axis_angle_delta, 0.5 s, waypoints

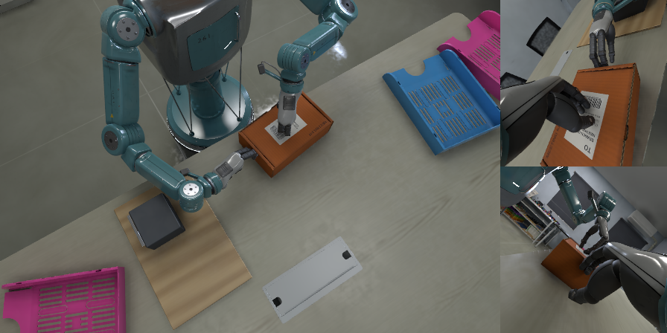R 518 -172 800, 0 58 -82, 0 82 58, 45, tips 15 17 125, 21 77 125, 4 77 126. L 509 -12 844, -6 5 -100, -77 64 8, 16, tips 15 -31 124, 21 -62 125, 4 -62 125. Base. Camera 798 -385 1744, -26 22 -94, 64 77 0

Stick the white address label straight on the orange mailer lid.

right position: 0.1 0.0 -0.1; rotation: -0.67 0.68 0.32 0.1; gripper: 4.7; thumb: 0.0 0.0 0.0; middle: 0.0 0.2 0.0
left position: -0.1 -3.3 -0.6; rotation: 0.34 0.83 -0.44 0.4; gripper: 1.9; thumb: 0.0 0.0 0.0; index: 0.1 -0.8 0.1; middle: 0.1 -0.2 0.1
base: 0.0 0.0 0.0
